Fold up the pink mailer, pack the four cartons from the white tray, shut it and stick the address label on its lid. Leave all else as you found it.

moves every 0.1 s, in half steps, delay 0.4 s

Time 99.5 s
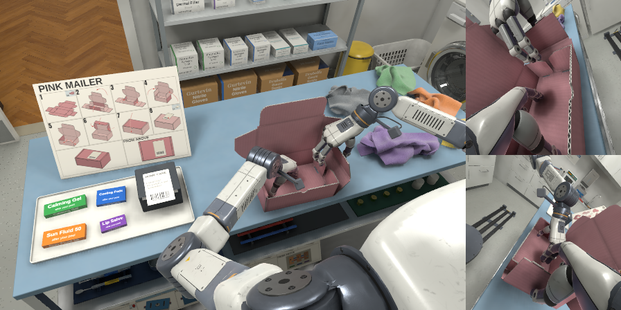C547 R578680416495600499403495476057t515513624i523585626m506586626r490541566l478539559e663635376 L541703408501600504436504423096t515513622i524394624m507394625r490460566l479461559e480653320

R593498534490500536500t499493500 Lm499513502
R586506532491500530500
R572514527493500523500t500498500 Lt501494502
R552516521495500516500 Lm500513503
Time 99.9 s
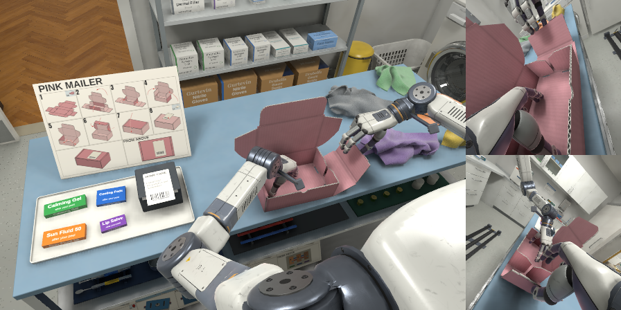C547 R596674421465593491410463477056t515514624i523585626m506586626r490540566l478539559e674635367 L541703408501600504436504423096t515513622i524394624m506394625r490460566l479461559e480653320

R529512515497500510500
R516506511 Lt501493502m500511503
R506506508
hold
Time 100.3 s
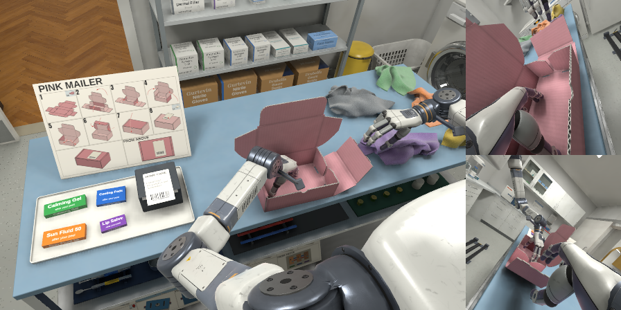C547 R612675426446583487419445480061t515509624i523585626m506586626r490540566l478539559e675637365 L541703408501600504436504423096t515514621i524394624m506394625r490460566l479461559e480653320

hold
R499504508
hold
Lm499511503
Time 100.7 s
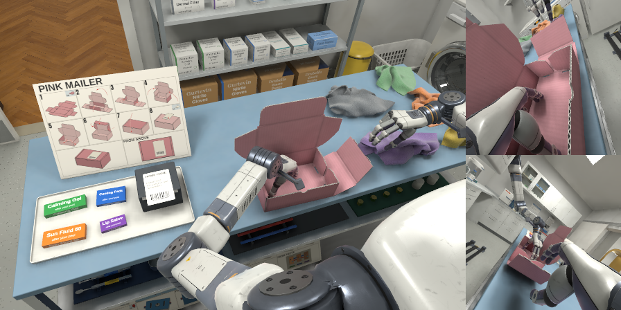C547 R615675427444582486421442480061t515509624i523585626m506586626r490540566l478539559e674637365 L541703408501600504436504423096t515514622i524394624m506394625r490460566l479461559e480653320

hold
R499504506498500501500
hold
Lm500511503
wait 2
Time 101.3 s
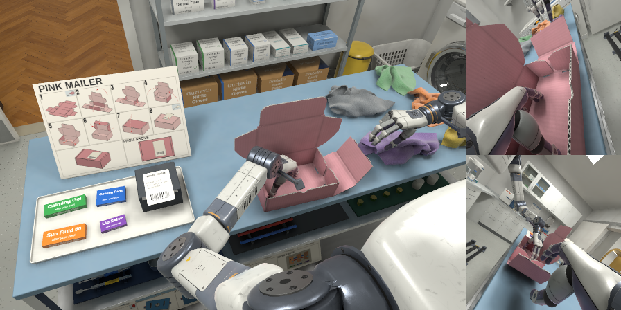C547 R615675427444582486421442480061t515509624i523585626m506586626r490540566l478539559e674637365 L541703408501600504436504423096t515513622i524394624m506394625r490460566l479461559e480653320

R497506510
R497508512
R496508511
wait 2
Lm499510503
hold
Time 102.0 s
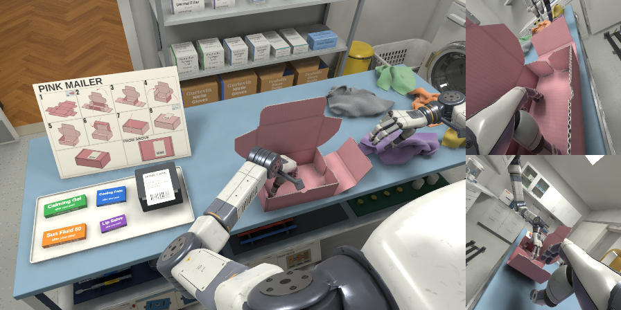C547 R615676427444581486421442481061t515509624i523585626m506586626r490540566l478539559e673638366 L541703408501600504436504423096t515513622i524394624m506394625r490460566l479461559e480653320

hold
hold
Lt501495501
Lm500510502
hold
hold
hold
hold
hold
hold
hold
Lm499510503
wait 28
Lm500510503
hold
hold
hold
Lt501495501
hold
hold
hold
hold
hold
hold
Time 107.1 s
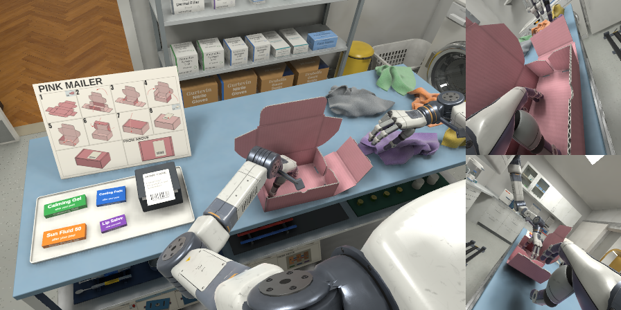C547 R615676427444581486421442480061t515509624i523585626m506586626r490540566l478539559e673638366 L541703408501600504436504423096t515513622i524394624m507393625r490460566l479461559e480653320

hold
hold
Lm499511504
hold
hold
hold
Lm499510502
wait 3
Lm500510502
R499508508t500505500i500496500m500495500
R502532509498500501500e488504507
R501560507496500505500t500505500i500496500m500495500e473514511
R483572501496500505500t500504500i500495500m500495500e468524507
R459564494t500504500i500495500m500495500
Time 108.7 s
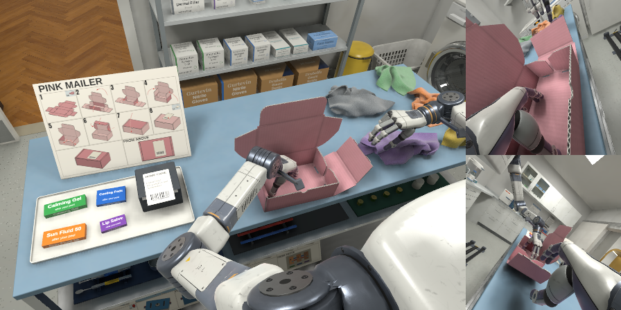C547 R615676427444581486421442480061t515509624i523585626m506586626r490540566l478539559e673638366 L541703408501600504436504423096t515513622i524394624m506394626r490460566l479461559e480653320

R439548490t501508499i500496499m500496499r500500499
R428536485500500500500t500502500i500499500m500499500r500499500
R431524486500500503500
R441514490498500507500r500500501
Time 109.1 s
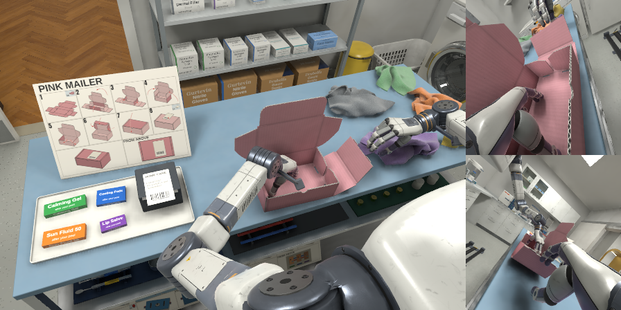C547 R614685427441579485423439481050t515514624i523580626m506579626r490540566l478539559e669640367 L541703408501600504436504423096t515513622i524394624m506394625r490460566l479461559e480653320

R450506491497500510500
R454502493497500510500 Lm499510503
R457498493497500510500
R455494494497500510500e490508497
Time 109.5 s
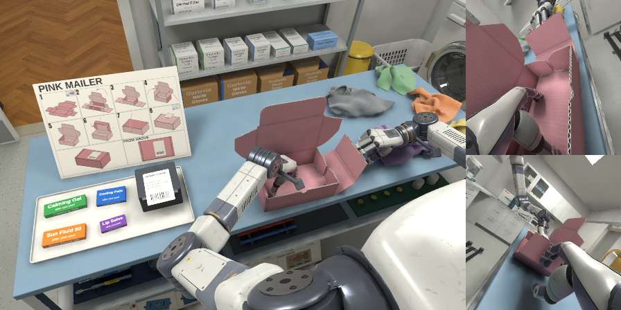C547 R601692423441579485423439481043t515518624i523577625m506576625r490540566l478539559e664646365 L541703408501600504436504423096t515513622i524394624m506394625r490460566l479461559e480653320

R449486494496500508500
R445480492496500505500
R441480490498500501500i501501500
R444484490502500493500
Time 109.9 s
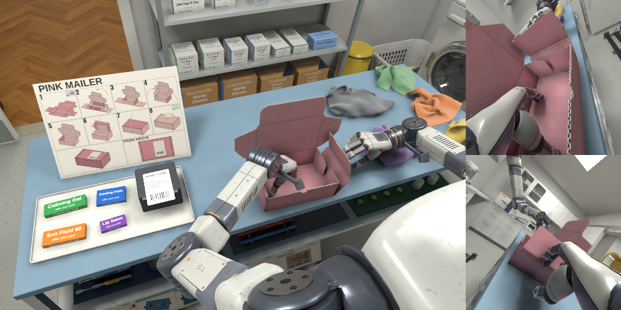C547 R592691421435574484428433482043t515518624i523576625m506576625r490540566l478539559e661649364 L541703408501600504436504423096t515513622i524394624m506394625r490460566l479461559e480653320

R450494491504500479500i501503500
R461504495507500467500i500502500
R473510501510500457500
R480514503512500450500i499500500e518462529
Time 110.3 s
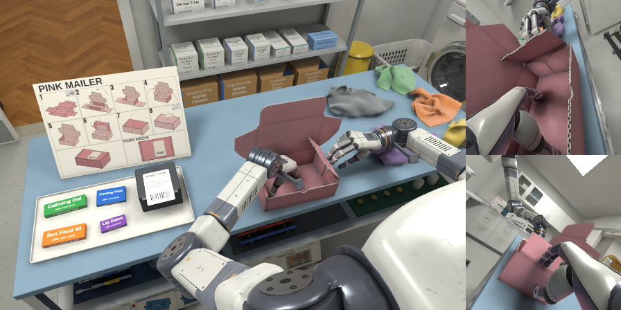C547 R581687418432572483431430483042t515518624i523574625m506576625r490540566l478539559e660651363 L541703408501600504436504423096t515513622i524394624m506394625r490460566l479461559e480653320

R484516502512500447500e510458535 Lm500510503
R485516504512500450500i500499500m501501500e500462536
R488512504509500465500
Lt502494502
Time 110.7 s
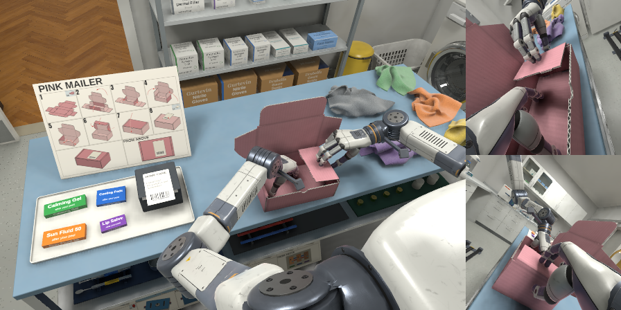C547 R574686415448585487418447479044t515518624i524577625m506576625r490540566l478539559e662648365 L541703408501600504436504423096t515513622i524394624m506394625r490460566l479461559e480653320

hold
Rm500499501
Rm499499501 Lt501494501
Lm499509502
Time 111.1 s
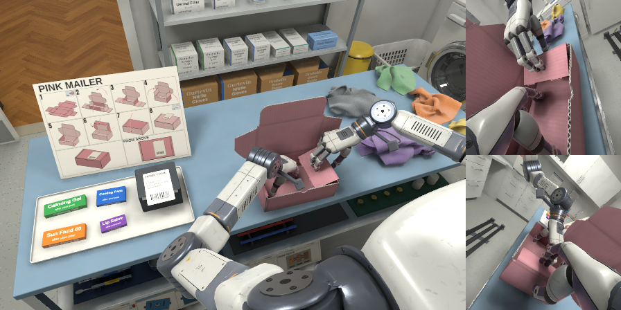C547 R572689415478597494406477476044t515518624i524576625m507577625r490540566l478539559e662641372 L541703408501600504436504423096t515513622i524394624m506393625r490460566l479461559e480653320

Rm499499500
hold
Rm500498500
hold
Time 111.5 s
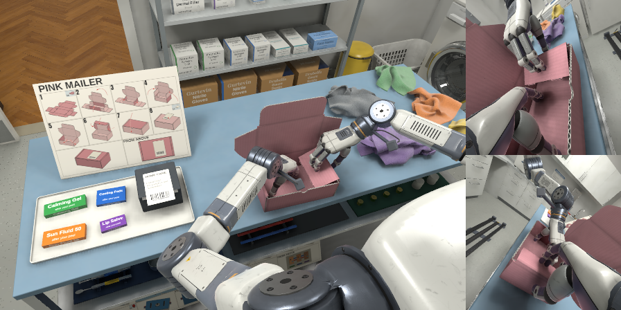C547 R572689415479598495405478476044t515518624i524576625m507577626r490540566l478539559e662641372 L541703408501600504436504423096t515514622i524394624m506394625r490460566l479461559e480653320

hold
hold
Rm500499499
hold
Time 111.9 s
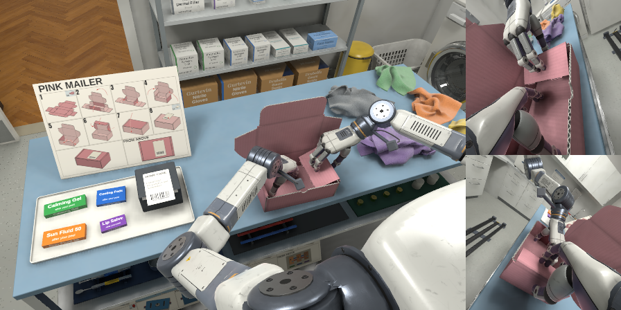C547 R572689415479598495405478476044t515518624i524576625m506577626r490540566l478539559e662641372 L541703408501600503436503423096t515513622i524394624m506393625r490460566l479461559e480653320

Lt502495501m500510503
Rm500501500
hold
R501508507t500505500i500495500m500501501
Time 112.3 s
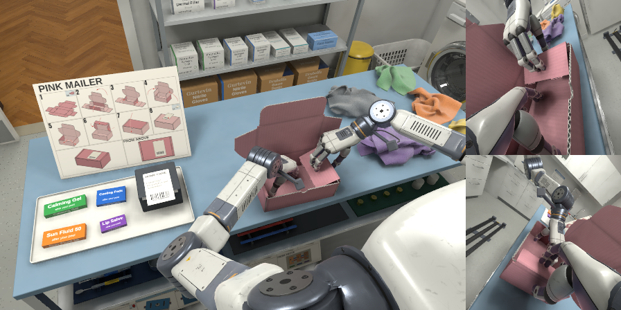C547 R572689415479598495405478476043t515518624i524576625m506576625r490540566l478539559e662641372 L541703408501600503436503423096t515513622i524394624m506393625r490460566l479461559e480653320

R503512508m500501501
R505516509t500505500i500499500 Lm499511503
R505516509t500507499i499497499m500496499r500500499
R503516508i499496499m500496499r500500498l501500499
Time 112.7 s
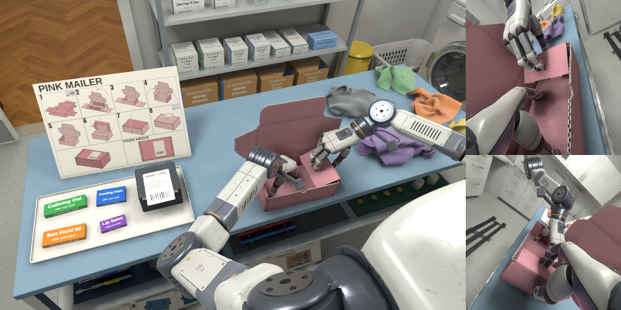C547 R572689415479598495405478476043t515518624i524576625m506576625r490540566l478539559e662641372 L541703408501600503436503423096t515513622i524394624m507393625r490460566l479461559e480653320

R503516508i499494499m500496499
R503516508m500496499r500500498l500500498
R506516508
R509522508
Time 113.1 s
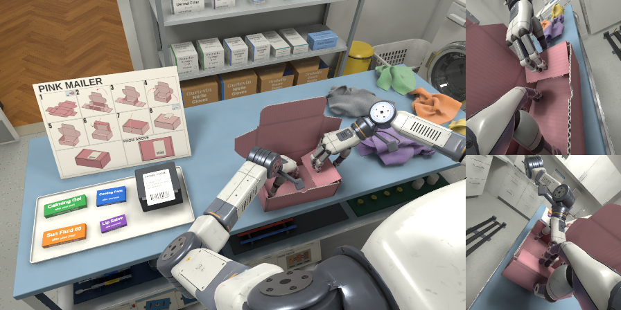C547 R573690415479598495405478476037t515523624i524574625m506576625r490540566l478539559e662641371 L541703408501600504436503423096t515513622i524394624m506393625r490460566l479461559e480653320

R512528509
R512532509r500501499 Lt501495501m499512503
R510528510t500502500i500495500
R510526510
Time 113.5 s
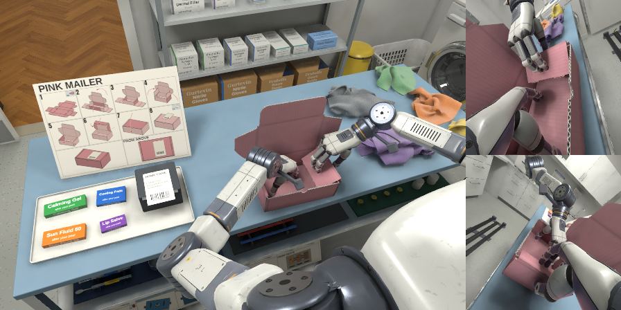C547 R573691416478597495406478476034t515525624i523573625m506576625r490540564l479540557e662641371 L541703408501600503436503423096t515513622i524394624m506393625r490460566l479461559e480653320

R512530509m500498500
R512534509 Lm500513503
R512538509496502495500 Lm500514503
R510542510495502491500
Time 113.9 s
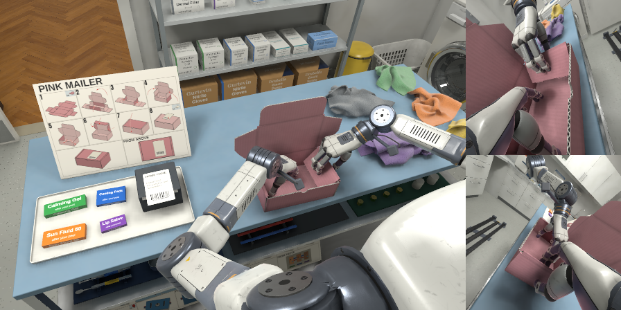C547 R574693416478597495406478476031t515527624i523573625m506574625r490541562l478539557e662642370 L541703408501600503436503423096t515512622i524394624m506393625r490460566l479461559e480653320

R512542509
Lm500515503
R500508513498500501500 L499508511497500500500t503497501
hold
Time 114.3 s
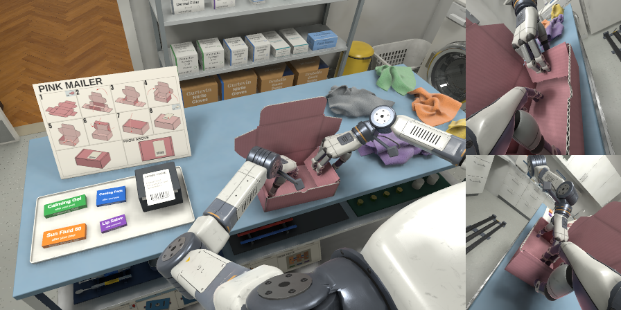C547 R574694416478597497406478475029t515529624i524572625m506573625r490543561l478539557e662642370 L541703408501600503436503423096t515512622i524394624m506392625r490460566l479461559e481653321

Rt500503499i500494499m500496499 Lm500515502
Lt499502501
Rm500497500 Lm500505500
Lt498503500m500503500
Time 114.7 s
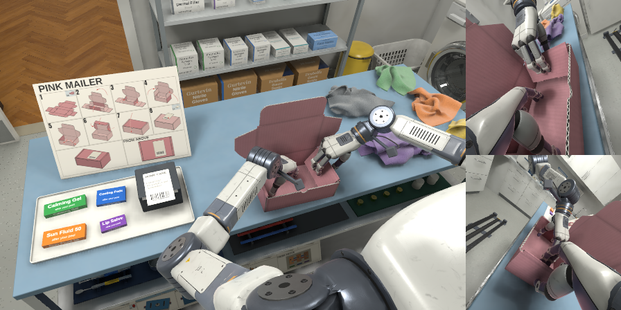C547 R574694416480598498405480475028t515529624i524572625m506573625r490542561l478539557e662642370 L541703408501600503436503423096t515511622i524394624m506393626r490460566l479461559e481653321

Rm500498500 L497512500497500502500t498502499m500502500
R507516499496500498500t500502500 L496518495t498503499m499500500
R514532492494502492500 L492536486491500505500m499499500
R517548486493502488500m500498500 L488550479488498507500m500498500
